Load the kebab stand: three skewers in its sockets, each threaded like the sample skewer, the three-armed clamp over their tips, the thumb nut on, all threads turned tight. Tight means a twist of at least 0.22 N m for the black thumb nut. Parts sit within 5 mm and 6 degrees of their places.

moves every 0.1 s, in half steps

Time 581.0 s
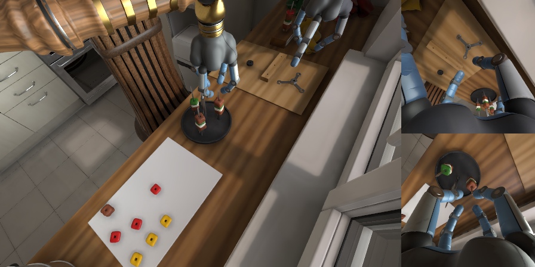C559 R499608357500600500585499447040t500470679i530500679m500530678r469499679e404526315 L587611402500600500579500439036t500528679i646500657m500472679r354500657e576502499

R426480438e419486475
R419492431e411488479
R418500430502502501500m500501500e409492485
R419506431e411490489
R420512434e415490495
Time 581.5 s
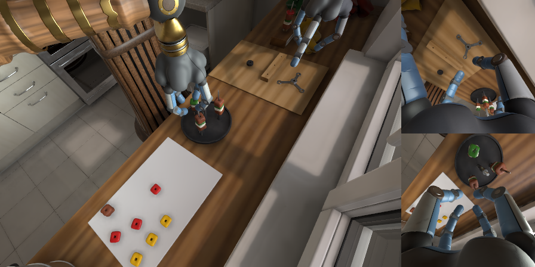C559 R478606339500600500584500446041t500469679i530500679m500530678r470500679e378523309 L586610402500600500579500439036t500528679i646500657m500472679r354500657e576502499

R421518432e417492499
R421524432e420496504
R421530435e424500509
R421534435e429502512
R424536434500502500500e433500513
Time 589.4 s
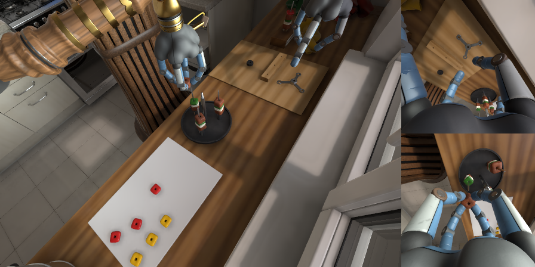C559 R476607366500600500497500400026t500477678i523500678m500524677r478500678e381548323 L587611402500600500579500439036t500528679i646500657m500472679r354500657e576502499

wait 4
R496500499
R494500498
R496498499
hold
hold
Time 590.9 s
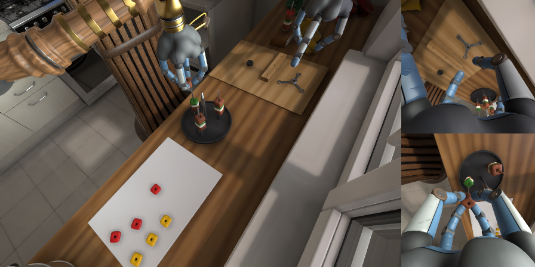C559 R477608367500600500497500400026t500477678i523500678m500524677r478500678e383549323 L587611402500600500579500439036t500528679i646500657m500472679r354500657e576502499

R504506505
R502506507
R502506504
R500508503
R497510500
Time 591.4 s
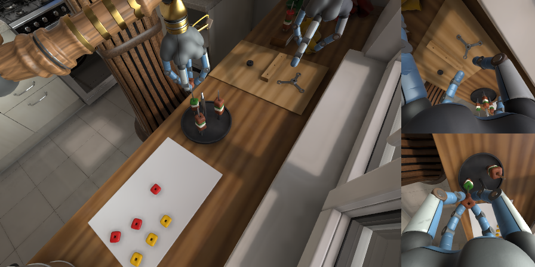C559 R478610368500600500497500400026t500477678i523500678m500524677r478500678e384550324 L587611402500600500579500439036t500528679i646500657m500472679r354500657e576502499

R497510500
R497510500t500507497i491499496m501493497r509500496
hold
hold
hold
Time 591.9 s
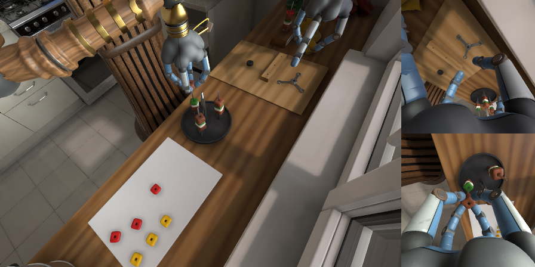C559 R478612368500600500497500400027t500478678i523500678m500524677r478500678e384551325 L587611402500600500579500439036t500528679i646500657m500472679r354500657e576502499

R497524500e500504503
R498548503e497512508
R498562503e496518512
R497564500e495518514
R498550499e496514512
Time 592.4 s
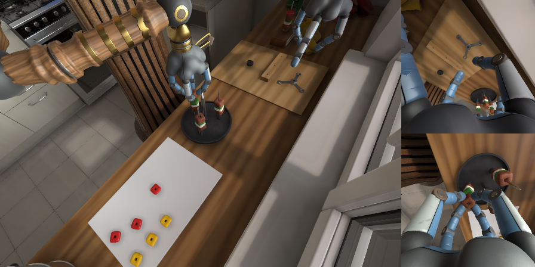C559 R479625368499600500497500400026t500478678i523500678m500524677r478500678e383554327 L587611402500600500579500439036t500528679i646500657m500472679r354500657e576502499

R497534500e499510509
R497516500
hold
R497498500
hold
Rt500505498i493499497m500494498r507500497
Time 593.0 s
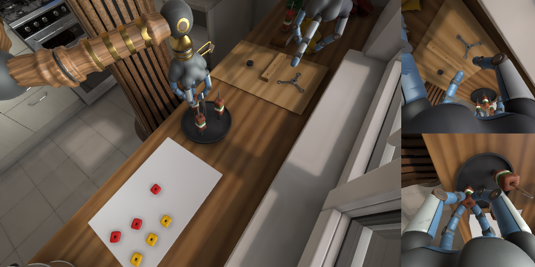C559 R479630368500600500497500400026t500478678i523500678m500524677r478500678e382556328 L587611402500600500579500439036t500528679i646500657m500472679r354500657e576502499

R497500500t500502499i497500499m500498499r502500499
Rt500499500i501500500m500501500r499500500
Rt500499500i501500500r499500500
R497498500t500498500i502500500m500502500r498500500
Rt500498500i502500500m500502500r498500500
R497494500t500494500i505500500m500505500r495500500
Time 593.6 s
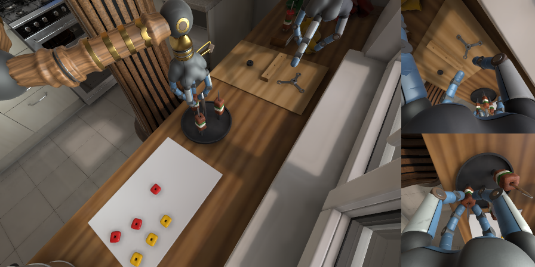C559 R479630368500600500497500400032t500475678i526500678m500527678r475500679e382556328 L587611402500600500579500439036t500528679i646500657m500472679r354500657e576502499

R497474500r495500500
R497452500
R497430500m500501501e510476483
R497418498500498500500t500499500r499500500e514468478
R491426489500490500500i501500500e508466476
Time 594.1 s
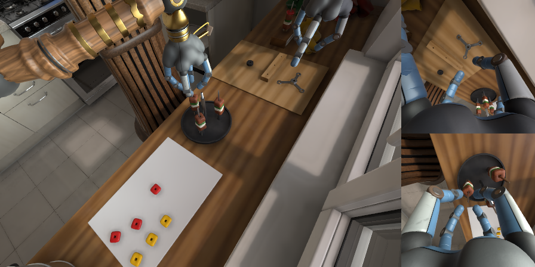C559 R478613368500600500499500400041t500470679i530500678m500531679r470500679e383551325 L587611402500600500579500439036t500528679i646500657m500472679r354500657e576501499

R487444478500482500500
R477470456500478500500
R466494438499476502500
R459508423500474500500e446462475
R457516414500474500500
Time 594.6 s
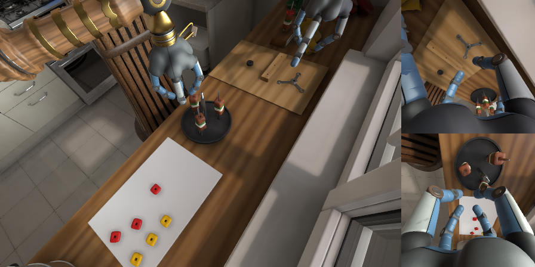C559 R471609352501600499522499402041t500469679i531500678m500530679r470500679e374542318 L587611402500600500579500439036t500528679i646500657m500472679r354500657e576502499

R456524411500474500500
R458532412500476500500
R458536412500476500500e452474492
R458538415500478500500e459474492
R459540418500478500500e465480497
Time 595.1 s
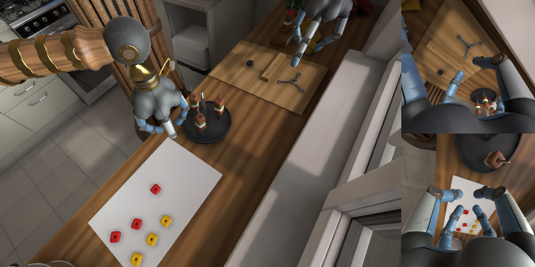C559 R460619327500600500544500410041t500469679i531500678m500530679r470500679e358535315 L587610402500600500579500439036t500528679i646500657m500472679r354500657e576502499

R459544418500476500500e470484498
R459544418498476499500e476488499
R459544418498474499500e481490499
R460542419498474499500e487490498
R461542422498476499500e494492498
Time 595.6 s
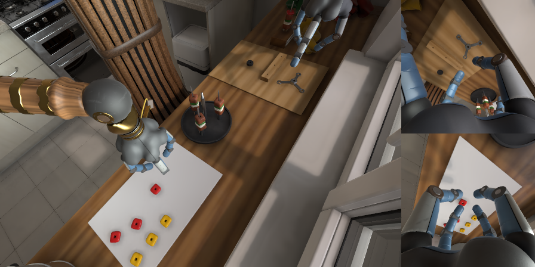C559 R450632304500600500564500423041t500469679i531500678m500530679r470500679e350531315 L586610402500600500579500439036t500528679i646500657m500472679r354500657e576502499

R463540426498478499500
R465536432497480500500
R473534448497482500500
R482530467498486499500
R491524486
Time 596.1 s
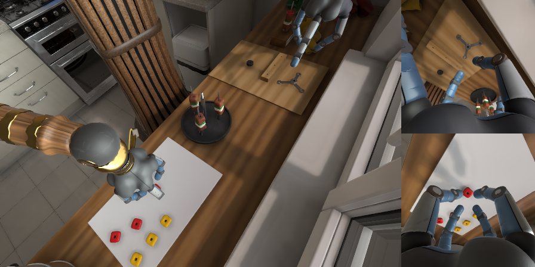C559 R443642289501600500576500435041t500469679i531500678m500530679r470500679e349531316 L586610402500600500579500439036t500528679i646500657m500472679r354500657e576502499

R497518498499498502500
hold
R500502503
hold
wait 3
R500498503
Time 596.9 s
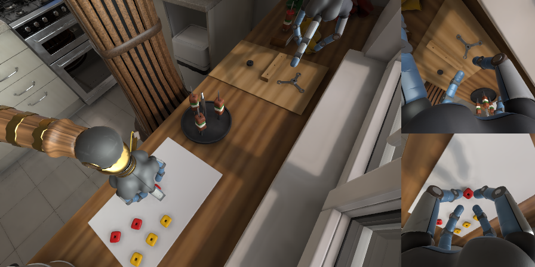C559 R443644289500600500576500436041t500469679i531500678m500530679r470500679e350532316 L586610402500600500579500439036t500528679i646500657m500472679r354500657e576502499

hold
hold
hold
R499512502
R499526502e516512502
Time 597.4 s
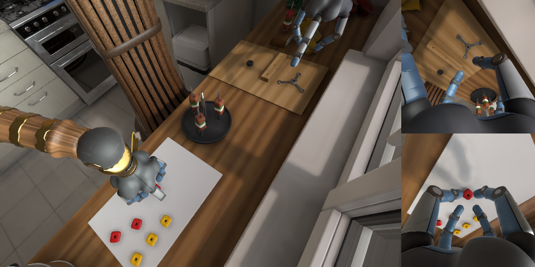C559 R443647289500600500576500436041t500469679i531500678m500530679r470500679e351533316 L586610402500600500579500439036t500528679i646500657m500472679r354500657e576502499

R499532502e518514503
R500532500e518518506
R499528502e512516507
R498518503e512512504
R497508500e509506501
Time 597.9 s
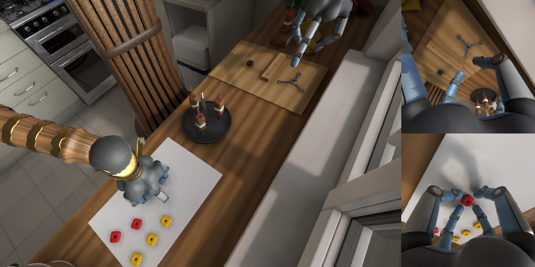C559 R443654289500600500576500436041t500469678i531500678m500530679r470500678e353537317 L586610402500600500579500439036t500528679i646500657m500472679r354500657e576502499

Re507502500
Rm500501501
Rt500500501
Rt500502500i498500500m500498500r502500500
Rt500504500i496500500m500496500r504500500
Rt500505500m500495500
Rt500504500i496500500m500496500r504500500
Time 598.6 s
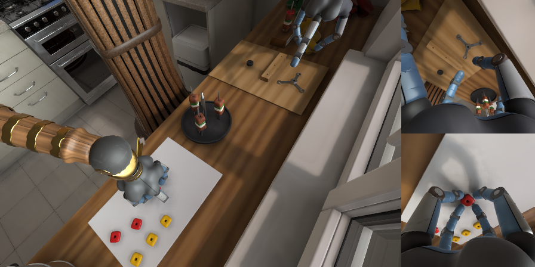C559 R443654289500600500576500436034t500473678i528500678m500527679r473500679e354537317 L586610402500600500579500439036t500528679i646500657m500472679r354500657e576502499

Rt500504500i496500500m500496500r504500500
Ri496500500
Rt500502499i498500499m500497499r503500499
Rt500504497i494500496m500493496r507500496
R498498503t500507496i491500495m500489494r510500494
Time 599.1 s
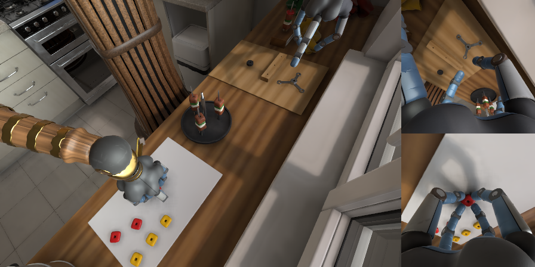C559 R443654289500600500576500436027t500476678i523500677m500523678r476500678e354537317 L586610402500600500579500439036t500528679i646500657m500472679r354500657e576502499

R499476504501502498500t500506497
R502448504501504498500m499491496
R509424514500508500500r508499496e491468486
R522412531500514500500e500466483
R538420550500516500500e513476485
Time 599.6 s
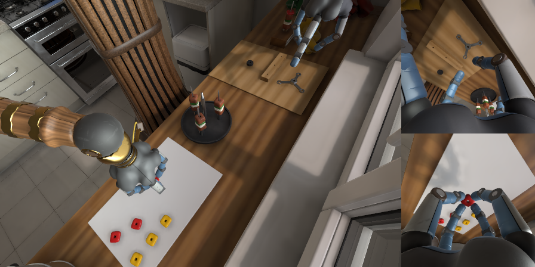C559 R447636294501600499571499429026t500476678i523500677m500522678r477500677e350530315 L586610402500600500579500439036t500528679i646500657m500472679r354500657e576502499

R552436568500516500500e528490488
R560446577502514501500e541500491
R562452578502514501500e550504492
R562456578500514500500e555504493
R561456579500514500500e559504494
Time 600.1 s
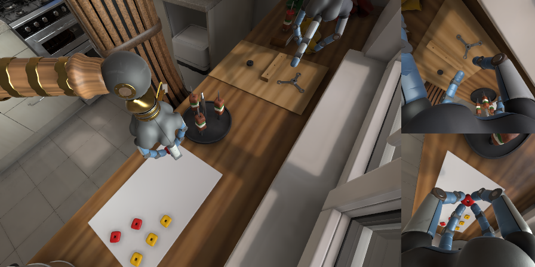C559 R463623315500600499560499420026t500476678i523500677m500522678r477500677e359529313 L587610402500600500579500439036t500528679i646500657m500472679r354500657e576501499

R561454579502514501500e564506494
R559454578503514500500e567506497
R556458573501512498500e566506498
R550462567500512500500e564504500
R541470555500510500500
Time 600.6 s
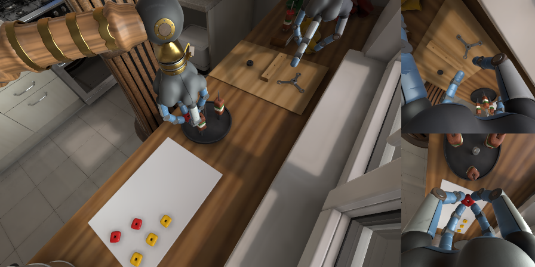C559 R479611335500600499550499413026t500476678i523500677m500522678r477500677e376530312 L587610402500600500579500439036t500528679i646500657m500472679r354500657e576502499

R529478541501506498500
R517484525501504498500
R508490513
R502496507
hold
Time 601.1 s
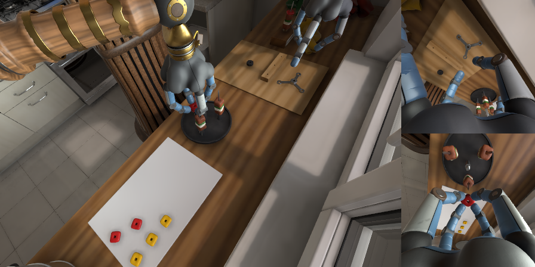C559 R483608340500600500547499412026t500476678i523500677m500522678r477500677e382531313 L587610402500600500579500439036t500528679i646500657m500472679r354500657e576502499

hold
Rt500506497i493500497
hold
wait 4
R496498499
hold
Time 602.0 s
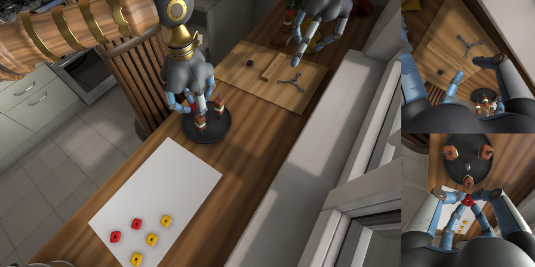C559 R483608340501600500547499412026t500476678i523500677m500522678r477500677e382531313 L587611402500600500579500439036t500528679i646500657m500472679r354500657e576502499

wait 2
R498500503
R500502507
R500504510
R500504510
R500502510
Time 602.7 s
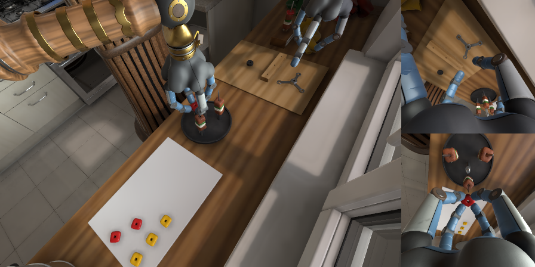C559 R484609341501600500547499412026t500476678i523500677m500522678r477500677e383532313 L587611402500600500579500439036t500528679i646500657m500472679r354500657e576502499

R500504510
R500506510
R500506510
R501506508
R500508507
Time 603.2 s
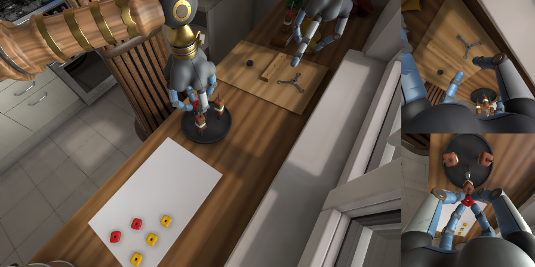C559 R484611344501600500547500412026t500476678i523500677m500522678r477500677e384533314 L587611402500600500579500439036t500528679i646500657m500472679r354500657e576502499

R498510503e507500500
R497510500
R496508499
R496508499i493499497m498492496r507500497
hold
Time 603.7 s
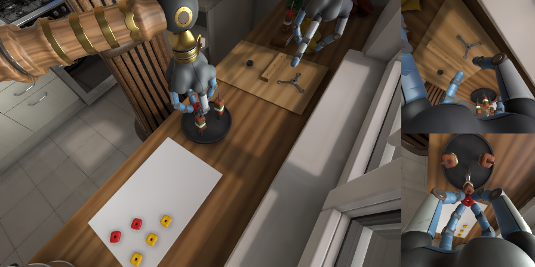C559 R484614344501600500547500412026t500476678i523500677m500522678r477500677e384534314 L587611402500600500579500439036t500528679i646500657m500472679r354500657e576502499

R497500500
hold
hold
R497516500
R497532498
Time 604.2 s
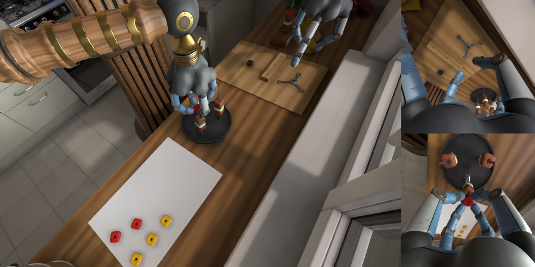C559 R484617344500600500547500412026t500476678i523500677m500522678r476500678e384535315 L587611402500600500579500439036t500528679i646500657m500472679r354500657e576502499

R497540498
R496540499
R496532499e505510506
R497520500e505502504
R497510500
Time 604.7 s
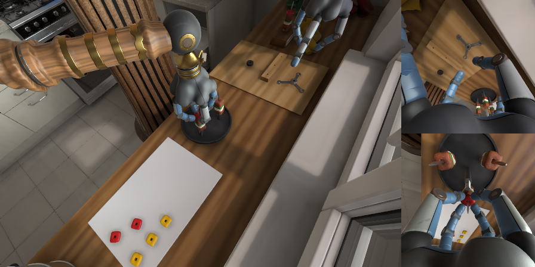C559 R484625344500600500547500412026t500476678i523500677m500522678r476500678e384539317 L587610402500600500579500439036t500528679i646500657m500472679r354500657e576501499

hold
hold
hold
Rt500503498i497500498m500496498r504500498
R497500500t500501500i499500500m500499500r501500500
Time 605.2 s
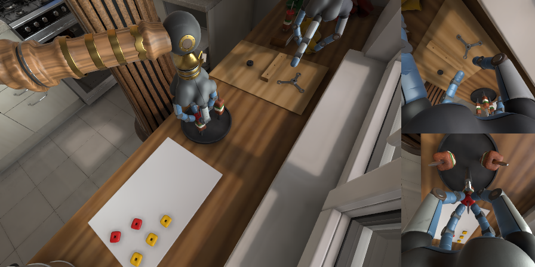C559 R484626344501600500547500412027t500476678i523500677m500523678r476500678e384539317 L587611402500600500579500439036t500528679i646500657m500472679r354500657e576501499

Rt500499500i501500500m500501500r499500500
R497498500t500498500i502500500m500502500r498500500
Rt500498500i502500500m500502500r498500500
R497492500t500497500i503500500m500503500r497500500
R497472500i503500500m500504500r497500500
R496452499t500497500i503500500m500504500r497500500
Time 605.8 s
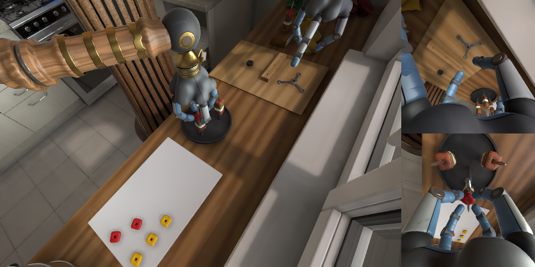C559 R484623344501600500547499412035t500472678i527500678m500527678r473500678e384538317 L587611402500600500579500439036t500528679i646500657m500472679r354500657e576501499

R494436498500496500500i503500501m500503501r497500501
R492432494502492501500t500498501m500502501e503462480
R482452477502486501500i502500501m500502501
R469478455500482500500
R454502437500482500500m500501500
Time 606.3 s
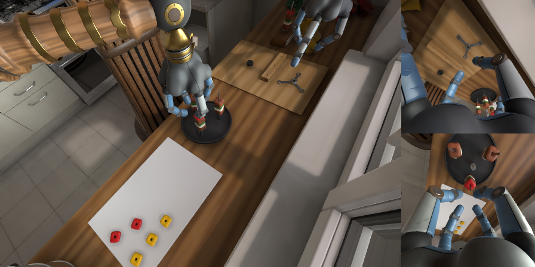C559 R481610338501600500556499417041t500469679i530500679m500530679r470500679e379530312 L587611402500600500579500439036t500528679i646500657m500472679r354500657e576502499

R445518423500480500500e446482493
R440524416500478500500e443478493
R438526415500478500500e446482495
R440526416500478500500e451486499
R441524415500480500500e456486500
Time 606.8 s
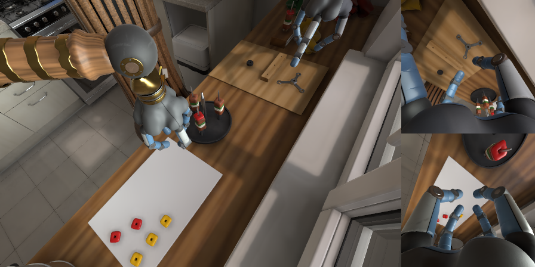C559 R465616315501600500572500430042t500469679i530500679m500531679r470500679e362525310 L586610402500600500579500439036t500528679i646500657m500472679r354500657e576502499

R441524415500480500500e462488502
R440524416499478502500e466490502
R440524416497478500500e472488502
R441524417498478499500e474490501
R441524417500478500500e479494502
